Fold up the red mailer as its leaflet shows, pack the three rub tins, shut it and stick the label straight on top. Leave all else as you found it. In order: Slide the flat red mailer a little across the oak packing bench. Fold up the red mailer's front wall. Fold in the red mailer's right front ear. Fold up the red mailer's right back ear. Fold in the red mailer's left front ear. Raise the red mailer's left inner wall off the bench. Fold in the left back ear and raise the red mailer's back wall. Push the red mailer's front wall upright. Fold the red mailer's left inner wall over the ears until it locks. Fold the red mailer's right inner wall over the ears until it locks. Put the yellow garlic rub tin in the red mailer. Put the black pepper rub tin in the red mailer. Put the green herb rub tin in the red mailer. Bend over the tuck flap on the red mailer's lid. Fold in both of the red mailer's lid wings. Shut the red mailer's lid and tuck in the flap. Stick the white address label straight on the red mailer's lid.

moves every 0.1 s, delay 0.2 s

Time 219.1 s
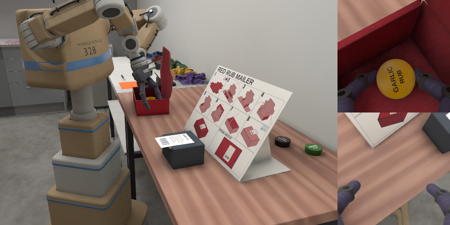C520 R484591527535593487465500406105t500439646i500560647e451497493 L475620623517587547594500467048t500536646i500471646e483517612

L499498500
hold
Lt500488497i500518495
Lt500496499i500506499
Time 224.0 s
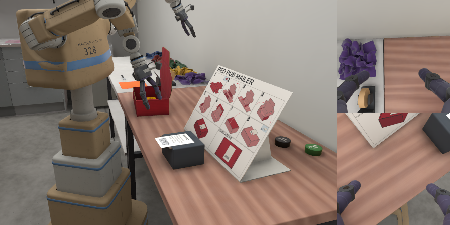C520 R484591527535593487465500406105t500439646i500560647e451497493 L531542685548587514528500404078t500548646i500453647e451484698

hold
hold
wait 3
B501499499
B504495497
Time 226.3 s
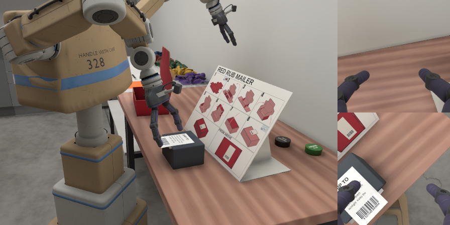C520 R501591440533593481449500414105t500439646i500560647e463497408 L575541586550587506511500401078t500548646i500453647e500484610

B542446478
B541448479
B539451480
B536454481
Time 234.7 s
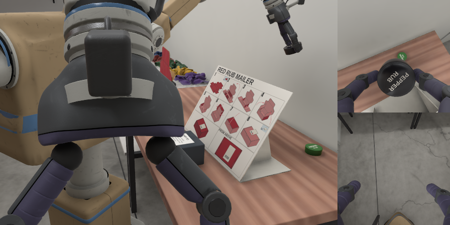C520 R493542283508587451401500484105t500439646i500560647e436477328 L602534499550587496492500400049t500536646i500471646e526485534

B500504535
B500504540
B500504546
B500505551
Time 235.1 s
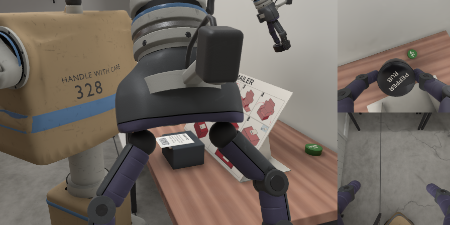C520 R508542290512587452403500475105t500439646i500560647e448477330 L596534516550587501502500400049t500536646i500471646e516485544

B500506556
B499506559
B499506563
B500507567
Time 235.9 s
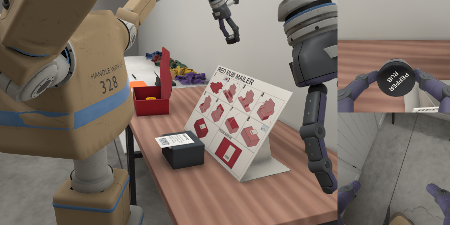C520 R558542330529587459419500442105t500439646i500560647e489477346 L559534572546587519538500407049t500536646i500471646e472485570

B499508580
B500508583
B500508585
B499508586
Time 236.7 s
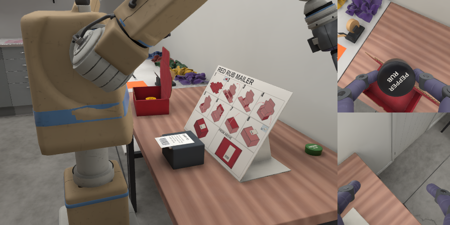C520 R597542408545587478457500410105t500439646i500560647e529477390 L480534621531587539578500437049t500536646i500471646e405485578

B500508583
B500508580
B499508578
B499508575
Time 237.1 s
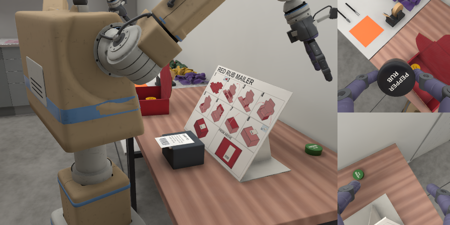C520 R601542453549587490481500402105t500439646i500560647e539477417 L434534629521587545591500459049t500536646i500471646e373485568

B499507573
B500507569
B500506565
B499506561
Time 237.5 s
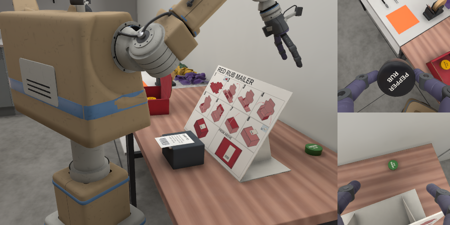C520 R594541492550587502504500400105t500439646i500560647e542477443 L392534626510587549598500480049t500536646i500471646e347485554

B499506557
B500505553
B500504549
B500504543
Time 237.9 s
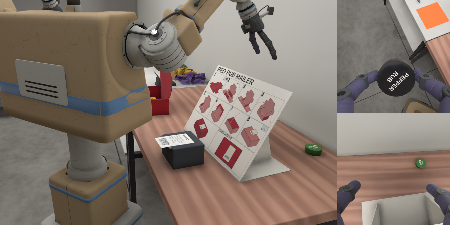C520 R583542522549587511522500402105t500439646i500560647e541477464 L360534617501587550600500498049t500536646i500471646e329485538

B500504537
B500504533
B500503527
B500502521
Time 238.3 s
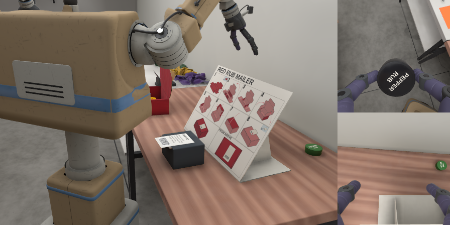C520 R572542541547587517534500406105t500439646i500560647e538477477 L339534608495587550599500511049t500536646i500471646e319485526

B500501514
B500501509
hold
hold
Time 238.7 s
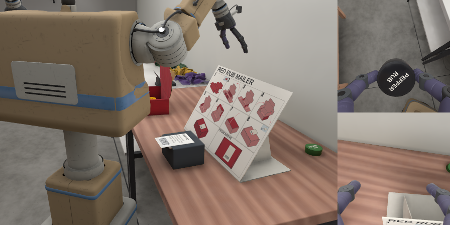C520 R566542549546587520539500408105t500439646i500560647e536477482 L329534602492587549599500517049t500536646i500471646e315485521

hold
R515508488500503501500
R530517478500505502500
R537522473500506502500
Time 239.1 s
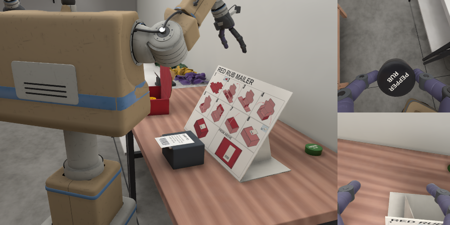C520 R566542549546587520539500408105t500439646i500560647e538477482 L329534602491587549599500517049t500536646i500471646e315485521

R537521473500507502500
R536521473500507502500
R536521474500506502500
R536522473500506502500
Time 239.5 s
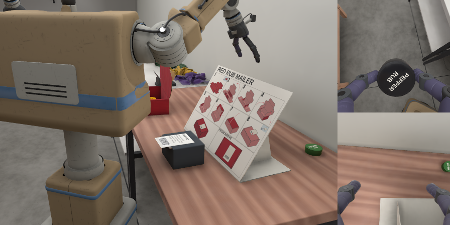C520 R582552538545588515530501404105t500439646i500560647e549483474 L329533602491587549599500517049t500536646i500471646e315485521

R537523471499507502500
R534523471500506502500
R532525470500506502500e518521486
R530526469500507502500e519526485
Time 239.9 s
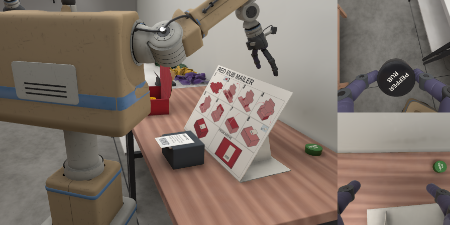C520 R597562527543590510521501402105t500439646i500560647e558490467 L329534602491587549599500517049t500536646i500471646e315485521

R528527468500507501500e517526485
R524527468500506501500e515526485
R522527469500506502500e513527485
R520527468500507502500e511525486
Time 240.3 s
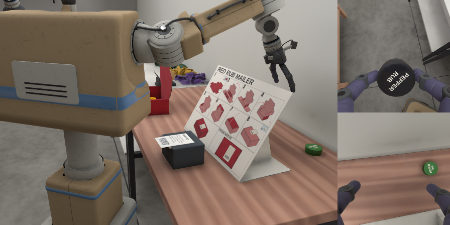C520 R610574514541591506511501401105t500439646i500560647e565501459 L329534602491587549599500517049t500536646i500471646e315485521

R518526468500507501500e509523486
R516526469500506501500
R515526470500506502500
R514524472499506502500e503517491
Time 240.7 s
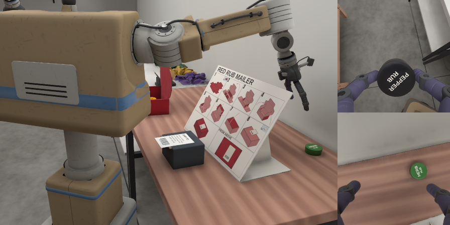C520 R619586500538592501501501400105t500439646i500560647e569511452 L329533602491587549599500517049t500536646i500471646e315485521

R513523474500506502500e503517494
R513523473500507502500e502515494
R512519476500506501500e502513498
R506510486e501507501
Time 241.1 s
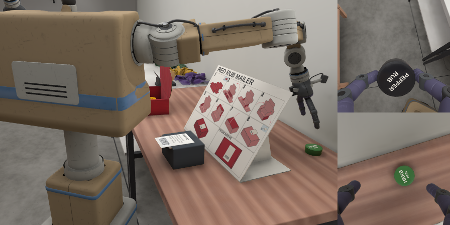C520 R625598488535594498491501400105t500439646i500560647e571518448 L329534602491587549599500517049t500536646i500471646e315485521

R501503495500501500500
hold
hold
hold
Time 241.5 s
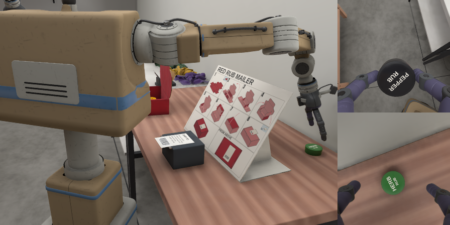C520 R628602483534594496487500401105t500439646i500560647e571520447 L329533602491587549599500517049t500536646i500471646e315485521

R499498499
hold
R498498500
hold
R499498500
hold
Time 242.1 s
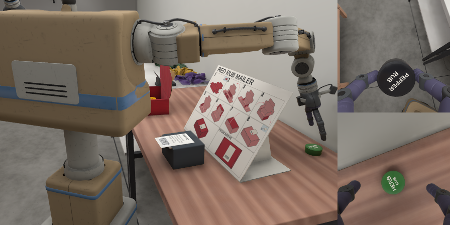C520 R627602483534594496487500401105t500439646i500560647e571520447 L329533602491587549599500517049t500536646i500471646e315485521

hold
R501512498t500514500i500488500
R502525498
R502530498i500489500
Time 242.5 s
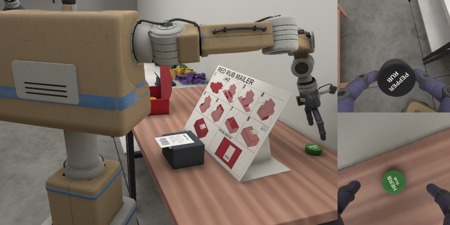C520 R628603484534594496487500401104t500440646i500560647e571521448 L329533602491587549599500517049t500536646i500471646e315485521

R501530499i500489500
R500527498t500502500i500488500
R499520499t500504500i500488500
R499510499t500507500i500488500
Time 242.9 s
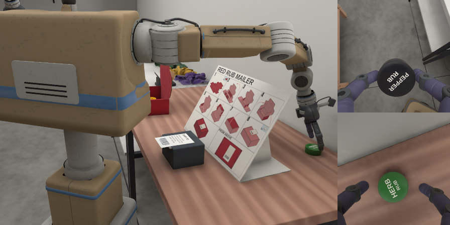C520 R629617483534594495487500401075t500453646i500544647e571527452 L329533602491587549599500517049t500536646i500471646e315485521

Rt500508500i500489500
Rt500511500i500495500
Rt500512500i500496500
Rt500502499i500494498
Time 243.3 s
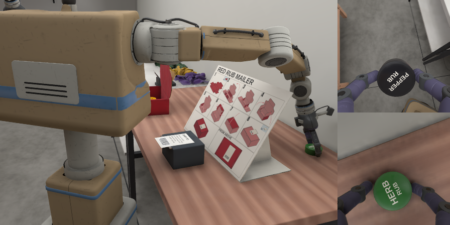C520 R629621483534594495487500401054t500461646i500531647e570528453 L329533602491587549599500517049t500536646i500471646e315485521

Rt500505498i500482495
R499495499t500511497i500473492 L502500498500501500500
R499477500t500515497i500477493 L517506494499505501500
R498459501t500517496i500477493 L533513490498510501500i500522494
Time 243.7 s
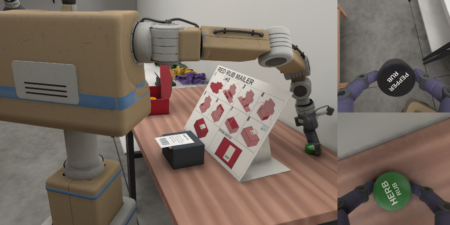C520 R629621483534594496487500401050t500462646i500529646e570528453 L330534602491587549599500517049t500536646i500471646e315485521

R494451507500499500500t500517497 L541517487498513501500
R490451514500497499500 L543519486497514501500
R485456523500496499500 L543518487497513501500
R482460529499495499500 L544518488497513500500
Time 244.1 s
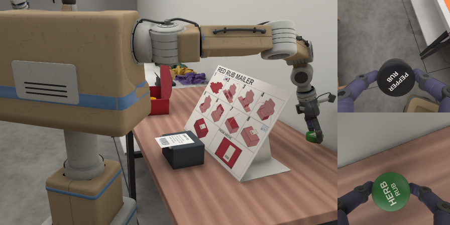C520 R627604486534594497488501401048t500463646i500528646e571520448 L344540598497588548600503502049t500536646i500471647e316486523

R480461532499495498500 L546518487497514500500e514495510
R479462533500495498500 L545518487497514500500
R478463533500495499500 L545518486497513501500
R478464533500494499500e489475526 L544518487498513501500
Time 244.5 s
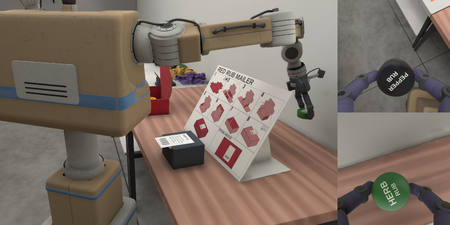C520 R620587498537593499496501400048t500463646i500528646e569513454 L364548593504590544598505482049t500536646i500471647e322484528

R476463534500494498500e486470527 L546519487498514500500
R474464532500495498500e483470526 L545519487497514500500
R471466530500495499500e482473524 L544518487497513501500
R469467529500494499500e480473523 L545518486497513501500
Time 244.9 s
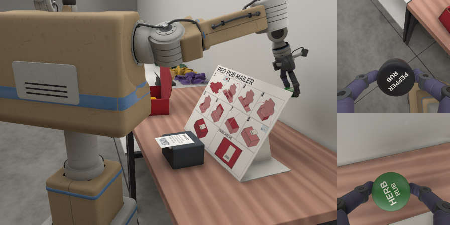C520 R611572513539592503504501400048t500463646i500528646e564502464 L384557587510591540593506464049t500536646i500471647e332482535

R467471527500494499500e479475521 L544517487497513500500
R464473525500495499500e478477520 L542517488498513500500
R463473524500495498500e477479520 L542517488498514501500
R463473524500494498500e475480520 L542517488497514501500
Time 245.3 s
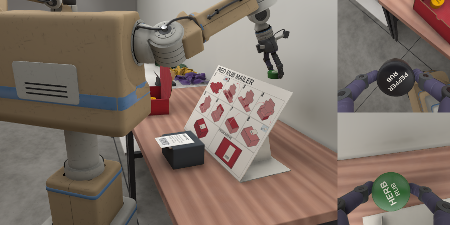C520 R598560526541591506513501401048t500463646i500528646e556491472 L404565582515593533584505446049t500536646i500471647e346483542

R464474524500494499500e473482520 L542517488497513500500
R465475523501495499500e472484520 L540516488498513500500
R465477523500495499500e469485519 L539515488498513501500
R465479522500494499500e469486519 L538515489498513501500
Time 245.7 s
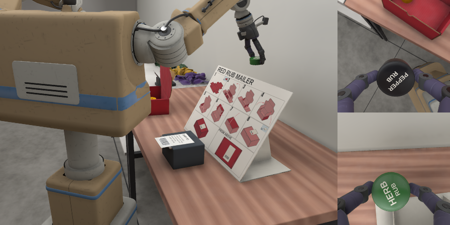C520 R582548537543590510521501402048t500463646i500528646e545482479 L423573577519595526571505430049t500536646i500471647e362486547

R465482521500494499500e470489517 L536514490498513500500
R464485521501494499500e469491516 L537515489498513500500
R465490519501495499500e471495516 L534513490498513501500
R464494518500497499500e473500518 L534513490497513501500
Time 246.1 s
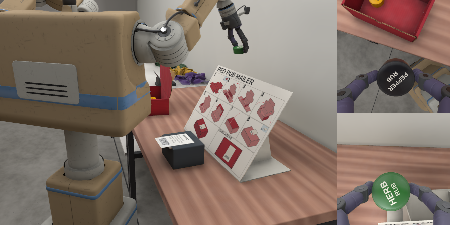C520 R568541548544589513529500404048t500463646i500528646e532476485 L440580572522596518556503417049t500536646i500471647e377490548

R465498517500498499500e474504520 L532512491497513501500
R470499514e474504517 L527511492498512501500
R480499508e482503511 L517506494499507500500
hold
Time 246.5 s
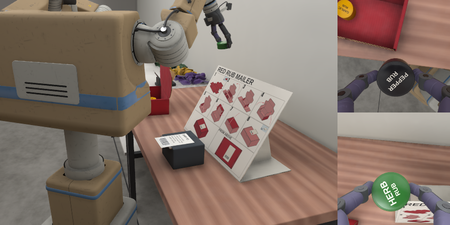C520 R553539556545588516533500406048t500463646i500528646e521476492 L455587568522597510539500408049t500536646i500471647e391496547

R498499498 L499498498501500499500
R499499498
hold
hold
